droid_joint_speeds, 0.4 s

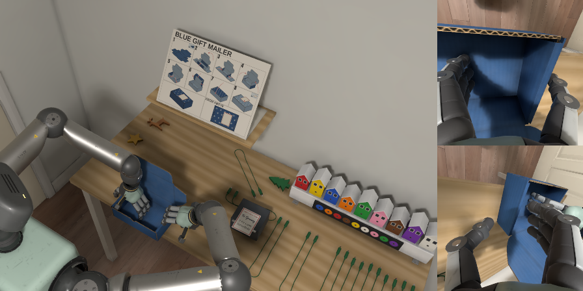R joints 103 57 -120 108 -38 23 36, 507 -162 880, 1 61 -79, -34 75 57, 55, tips 0 -36 145, 23 36 147, 0 37 147, -23 37 147. L joints 103 4 -125 91 -66 12 86, 509 66 812, 0 18 -98, -2 98 18, 121, tips 0 70 145, 23 -69 147, 0 -68 147, -23 -69 146. Torso joints 687. Base. Camera -124 -682 2243, 57 32 -75, 52 -85 3

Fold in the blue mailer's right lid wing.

[-0.10, 0.32, 0.00, -0.17, 0.48, 0.39, -1.14, 0.52, 0.000, 0.000, 0.000, 0.000, 0.000, 0.000, 0.000, 0.000, 0.000, 0.000, 0.000, 0.000, -0.02, -0.01, -0.01, -0.02, 0.01, -0.01, 0.00, 0.01, 0.000, 0.000, 0.000, 0.000, 0.000, 0.000, 0.000, 0.000, 0.000, 0.000, 0.000, 0.000, 0.011, 0.000, 0.000, 0.000]
